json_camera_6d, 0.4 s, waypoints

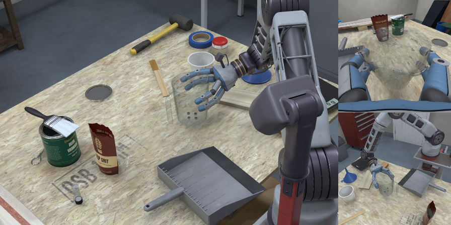R 78 -61 1651, -87 49 -1, -33 -57 75, 109, tips 18 -63 148, 18 62 147, -18 59 147, -18 -59 147. Camera 1129, -7 -78 -63
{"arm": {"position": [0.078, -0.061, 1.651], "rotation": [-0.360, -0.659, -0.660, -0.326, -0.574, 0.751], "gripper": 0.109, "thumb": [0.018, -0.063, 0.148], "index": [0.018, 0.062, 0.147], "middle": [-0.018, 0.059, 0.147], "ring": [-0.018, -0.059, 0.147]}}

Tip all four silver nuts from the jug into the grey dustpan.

{"arm": {"position": [0.110, -0.033, 1.566], "rotation": [-0.426, -0.627, -0.653, -0.544, -0.399, 0.738], "gripper": 0.094, "thumb": [0.018, -0.046, 0.149], "index": [0.018, 0.034, 0.149], "middle": [-0.018, 0.031, 0.148], "ring": [-0.018, -0.030, 0.147]}}
